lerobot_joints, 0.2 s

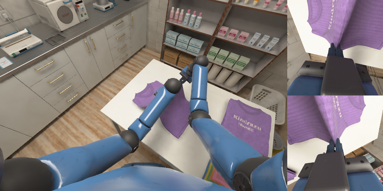R joints 10 37 76 13 -102 -140, 672 -269 974, 21 19 -96, 69 66 28, 8. L joints -43 31 86 -18 -115 -11, 503 -93 975, 20 20 -96, -69 -66 -28, 7. Torso joints 706. Base. Head 0 55. Camera 103 0 1621, 57 0 -82, 0 -100 0
{"right_j1.pos": 10.0, "right_j2.pos": 36.7, "right_j3.pos": 75.7, "right_j4.pos": 13.4, "right_j5.pos": -102.0, "right_j6.pos": -139.9, "right_grip.pos": 9, "left_j1.pos": -43.0, "left_j2.pos": 30.7, "left_j3.pos": 86.4, "left_j4.pos": -18.1, "left_j5.pos": -115.2, "left_j6.pos": -11.3, "left_grip.pos": 7, "t1.pos": 705.8, "forward.pos": 0.0, "left.pos": 0.0, "turn_left.pos": 0.0, "pan.pos": -0.1, "tilt.pos": 55.0}

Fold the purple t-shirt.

{"right_j1.pos": 11.9, "right_j2.pos": 35.2, "right_j3.pos": 80.6, "right_j4.pos": 16.7, "right_j5.pos": -102.4, "right_j6.pos": -137.1, "right_grip.pos": 4, "left_j1.pos": -44.1, "left_j2.pos": 31.3, "left_j3.pos": 87.8, "left_j4.pos": -23.2, "left_j5.pos": -115.1, "left_j6.pos": -15.8, "left_grip.pos": 5, "t1.pos": 705.8, "forward.pos": 0.0, "left.pos": 0.0, "turn_left.pos": 0.0, "pan.pos": -0.2, "tilt.pos": 55.0}
